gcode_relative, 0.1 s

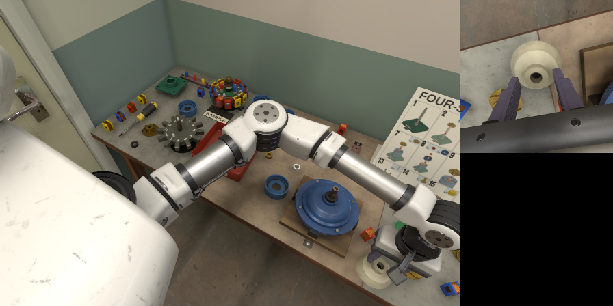R 545 -475 856, -1 1 -100, 2 100 1, 45. Base. Camera 199 -266 1499, 54 34 -77, 53 -85 -1

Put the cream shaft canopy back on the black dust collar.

G91 G1 X-0.9 Y0.0 Z-2.8 A0.3 B-0.4 C0.0 S26.9
